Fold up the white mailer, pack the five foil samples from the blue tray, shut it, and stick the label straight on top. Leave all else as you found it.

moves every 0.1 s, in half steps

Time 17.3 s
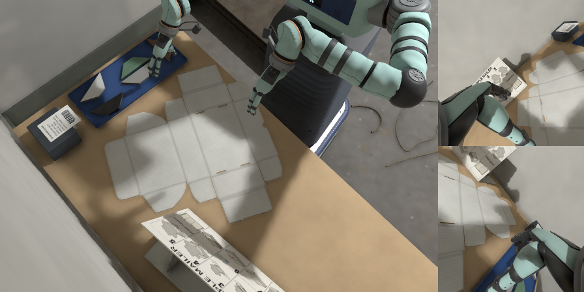C566 R464817463500600500441500420080t513490603i518589604m503590605e474777556 L536771406501600500560499580081t513510603i518411604m503410605e618732392

R503462503e497434500 L505464503e513416525
R503474503e497452497 L505474503e508438522
Re496474495 L502492499e503466513
Le500488506
hold
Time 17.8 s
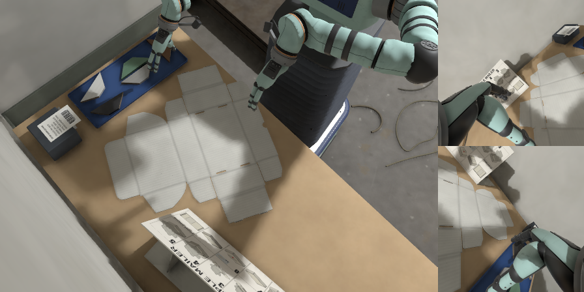C566 R464812463500600500440500420080t513490603i518589604m503590605e474766556 L536767406501600500560500580081t513510603i518411604m503410605e620717397

hold
hold
B501501498
R504496502 B507508487
B517517471
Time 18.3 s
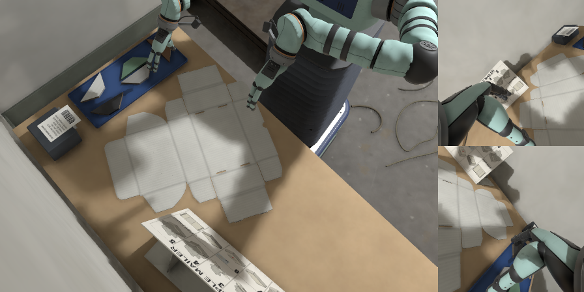C566 R464812464500600500439500421080t513490603i518589604m503590605e475766557 L534766407500600500561500579081t513510603i518411604m503410605e618717395

B525524460
B525524461
B517517473
hold
hold
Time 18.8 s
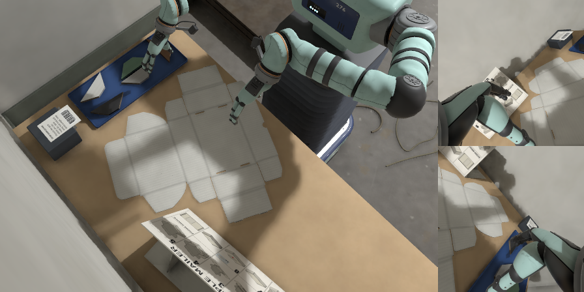C566 R461812462500600501431501428080t513490603i518589604m503590605e482766557 L525768397500600501569499572081t513510603i518411604m503410605e607717381

hold
hold
hold
L502504483
hold
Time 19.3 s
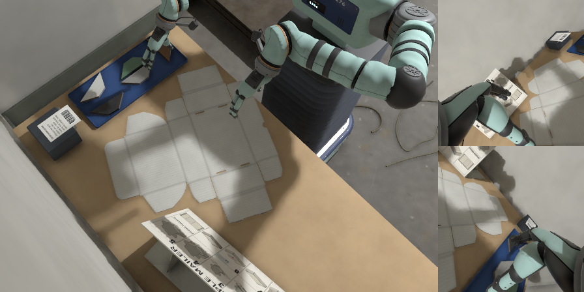C566 R461812465500600500431500428080t513490603i518589604m503590605e482766556 L525767400501600500569499572081t513510603i518411604m503410605e608717381

hold
hold
hold
Lt516508496i501488494m500487497
Lt518515492i502490495m500479492
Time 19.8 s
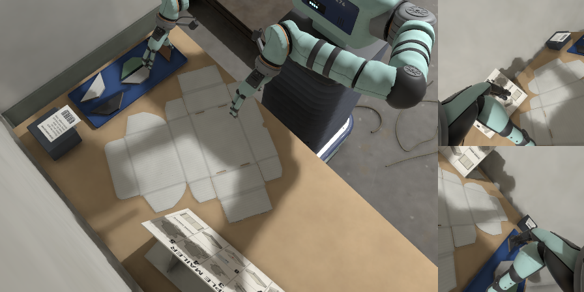C566 R461812466500600500431500428080t513490603i518589604m503590605e482766557 L525766400500600500569500572081t513511603i518411604m503410605e607717381

Lt516515491i502491496m500479491
Lt513510492i502491495m500481490
Lt512505495i502492495m500487493
Lt512502496i501492494m500491494
Lt513501495i501492494m500492495
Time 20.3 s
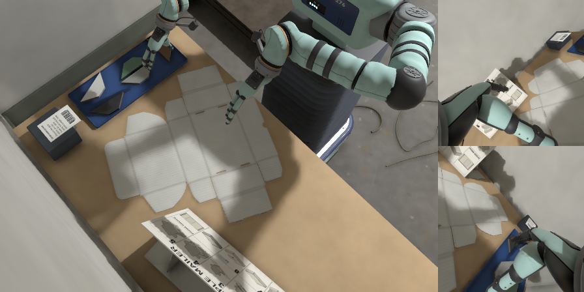C566 R461812465500600500431500428080t513490603i518589604m503590605e482766557 L525766400500600500569500572081t541523595i521398598m503380592e608717381

Lt516503491i501492494m500493495
Lt517502490i501492494m500494495
Lt517500489i501492494
Lt516499488i501493493
Lt515499487i501493493
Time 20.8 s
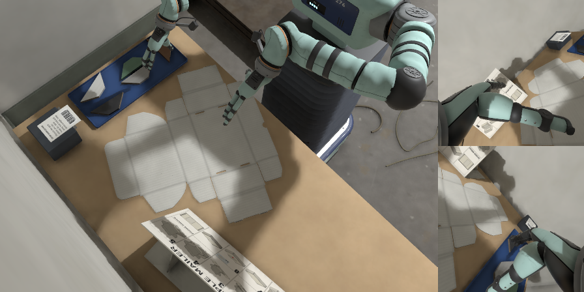C566 R461812465500600500431500428080t513490603i518589604m503590605e482766557 L525766400500600500569500572081t566523581i522388590m503371586e608717381

Lt513497489i501492491
Lt511497490
L506496500t511496489
Lt511495487
L506496500t511495485
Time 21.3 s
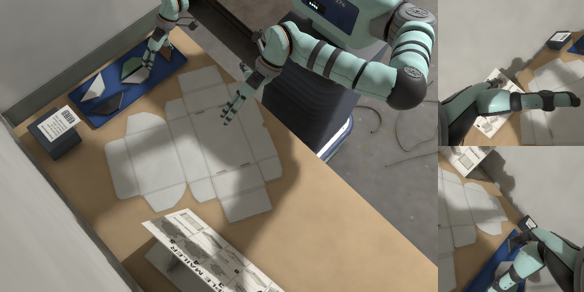C566 R461812465500600500431500428080t513490603i518589604m503590605e482766557 L525766400500600500569500572081t584516567i523380582m503371586e608717381

Lt509495485
L503496500t508495485
Lt507495485
R504504498499490501500t500505501i500495501m500495500 L504514490501504501500t506495486
R510518495496470502500 L506552464504512504500t505494484
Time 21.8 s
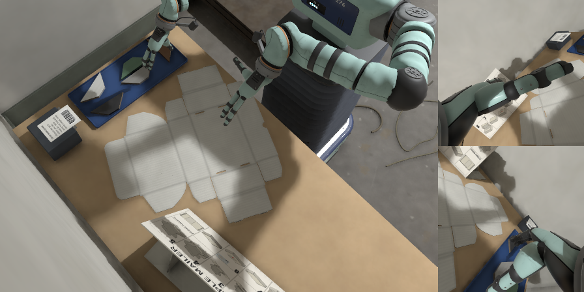C566 R461813465500600500433500425080t513491604i518588605m503589605e482766557 L525768399500600500570500572081t599503544i523380581m503371586e608718380

R514530494493454502500i500495501m500495500 L506580443507518504500t503496483
R514534494493450502500t500506500i500495500m500495500 L506588438509520505500
R515534495493450502500i500495500m500495500 L508590439510522507500
R514534497493450502500t500505500i500496500m500495500 L506590440509522508500
R511532497492448503500t500505500i500496500m500495500 L506588440507520507500
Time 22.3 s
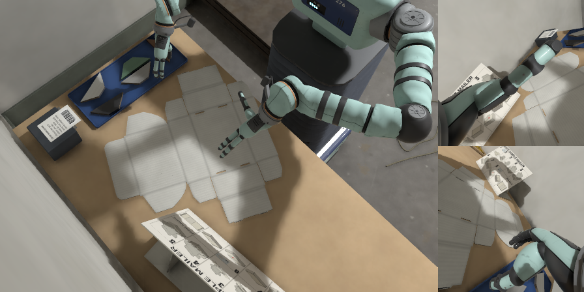C566 R464822463500600494473494404068t513499604i518579605m503580605e484770560 L526792383497600509582498557081t602499527i523380581m503371586e619740370

R511532497492448503500t500506500i500496500m500495500 L506588440509520505500
R513534495492450503500t500506500i500496500m500495500 L506588440509520505500
R514534494493448502500t500506500i500496500m500495500 L505590439507520507500
R510526495493458502500t500505500i500496500m500495500 L505590439509520508500
R506510497496478502500t500505500i500496500m500495500 L505588439509520508500
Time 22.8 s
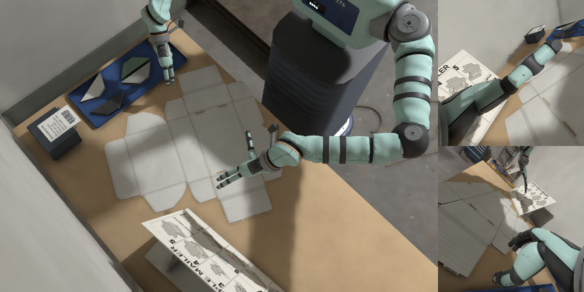C566 R467832461503599486519486403053t513507604i518573605m503573605e485779556 L527817367495598518592498539081t602499527i523380581m503371586e624759369

R504500501t500505500i500496500m500495500 L505588439507520507500
Rt500505500i500496500m500495500 L505588439507520507500
Rt500504500i500495500m500495500 L504572452506516505500
Rt500504500i500495500m500495500 L502534477
Rt500504500i500495500m500495500
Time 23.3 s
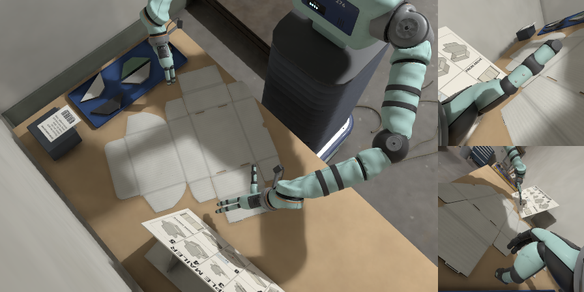C566 R467832461503599487521486403039t513514604i518566605m503565605e485780556 L527837354494597525597499525081t602499527i523380581m503371586e619775373

Rt500504500i500495500m500495500
Rt500504500i500495500m500495500
Rt500504500i500494500m500495500 L501496501
Rt500504500i500494500m500495500 L501498501501500501500
R503496500t500504500i500494500m500495500 L500498503
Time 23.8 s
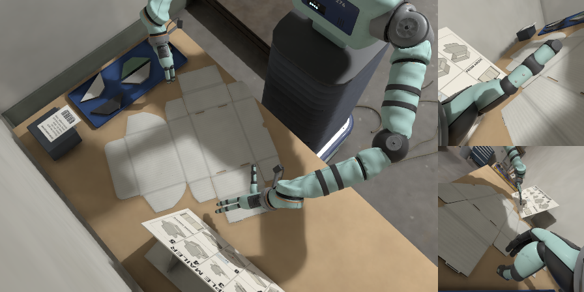C566 R467832461503599486521486403026t513519604i518558606m504558605e485780556 L527837354494597525597500525081t602499527i523380581m503371586e619775373

R504494498t500504500i500494500m500495500 L500496503
Rt500504500i500494500m500495500
Rt500504500i500494500m500495500
Rt500504500i500494500m500495500
Rt500505500i500494500m500495500
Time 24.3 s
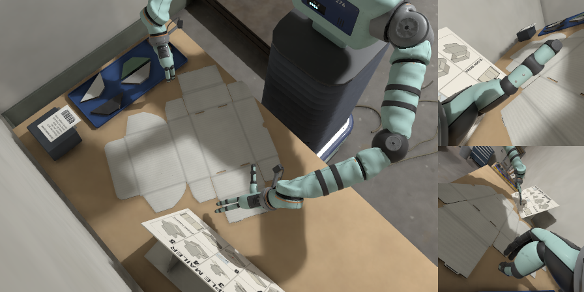C566 R467832461503599486521486403012t513525605i518549606m504550605e485779556 L527837354493596525597500525081t602499527i523380581m503371586e619775373

Rt500505500i500493500m500495500
Rt500505500m500495500
R503500503t500505500i500496499m500495500 L503500500
R509528503t500505500 L509528503
R513558504t500505500 L514558505
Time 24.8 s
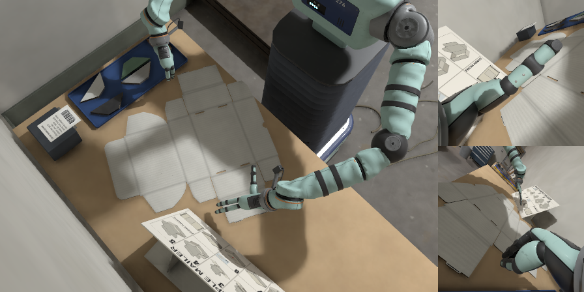C566 R468835461503599486521486403000t513532605i518542605m504543606e486781556 L527839354493596525597500525081t602499527i523380581m503371586e619777374

R512554505t500504500 L514556505
R509532503t501510496i499493497m500496498 L509534503
R507520501t502523489i498484493m501492496 L506520503
R506518503t504529484i498479489m501490494 L510518504
R509510505t503520491i498485493m500494497 L526510510500506500500
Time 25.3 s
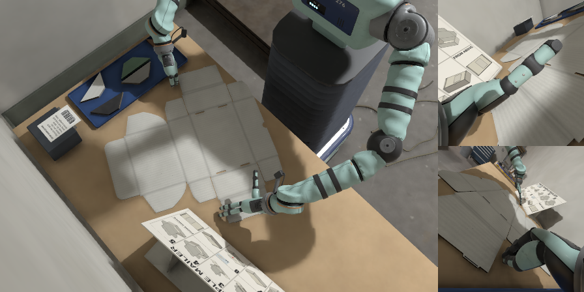C566 R470845462503599486521486403000t512538603i518541605m504539604e488787555 L530850355493596526597500525081t602499527i523380581m503371586e619783376

R512502505t502509495i499492496m499498498 L543500515500512500500
R513498504t502507496m501498499 L553498516500514500500m501502502e545494490
R514498505t505522488i497482491m501493496 L553498516500516500500m501503504
R513498507t507533477i496475484m502488493 L552498518500516500500m501504504
R512498505t506531479i496476485m501489493 L553496519501514499500m501505505
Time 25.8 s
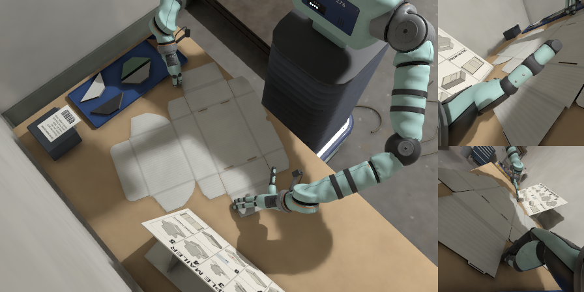C566 R473846463503599486521486403000t511541602i518538604m503539604e489787557 L542851359496597525599501512081t602499527i523380581m504371585e631783374

R512496505t507529480 L553498519501514499500
R512496505t507530479i497479486 L553500519501516499500m500504504
R512498505m501489493 L553498519501516499500m498502503
R512498505 L552498518501514499500m498501502
R513496507 L552500518501514499500m497500501
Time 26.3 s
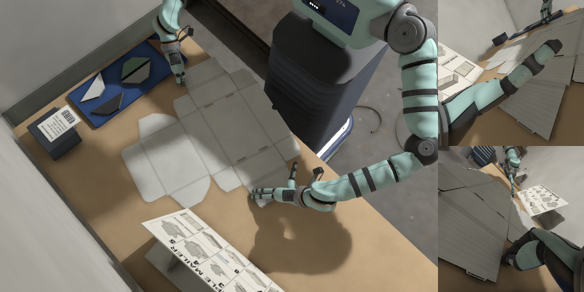C566 R475846464503599486521486403000t511542602i518537603m503539604e490786559 L556850364499597525600501499081t602499527i523380581m503371586e644782374

R513496507t506528480i498480487m501490494 L553500519501516499500m498501501
R512498505t504522486i499485492m501492496 L553498519501516499500m500502501
R512498505t503515491i500490495m500495497 L553498516501516499500m502497496
R512498505t501507495i501494498m500497499 L552500518501516499500m504494491
R512498505t501500498i503500500m500500501 L553500519501514499500m505494491
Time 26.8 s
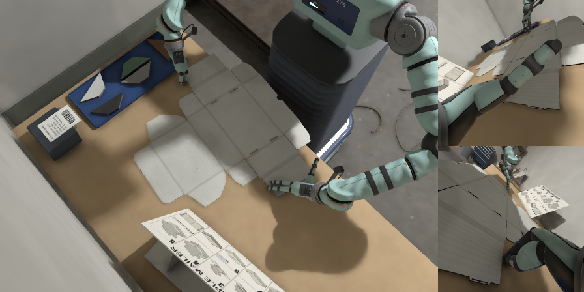C566 R478846466503599486521486403000t510541601i517538604m502540604e490786561 L571851368503597525599501484081t602499527i523380581m503369583e655781375

R513498507t500496500i504503501m500502501 L552498518500514497500m505494491
R513498507 L552496518501514499500m502495492e527484503
R512498505 L552498518501516499500m498501501
R510498507t499498500m500502501 L549498518500514500500m497505508
R507498504 L530498512500508500500m497507509
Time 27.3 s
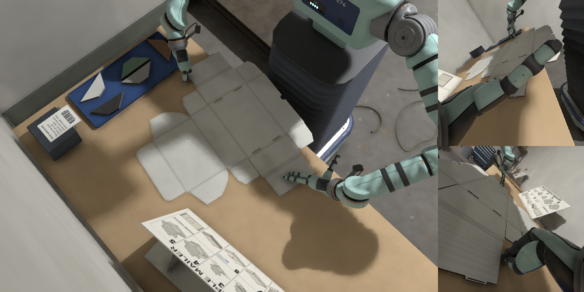C566 R481846467503599486521486403000t511538601i520538604m502540604e491785562 L585851373507597524596500471081t602499527i523380581m505367580e664777377

R504496501t499498500 L512496505
R497486497i502503501 L499486499m498506507
R495470493t498498500 L491474492m498508509
R515448492499496499500i502504501 L471466484505504507500m499505506
R542430493496492499500 L454468479510508515500m500499499
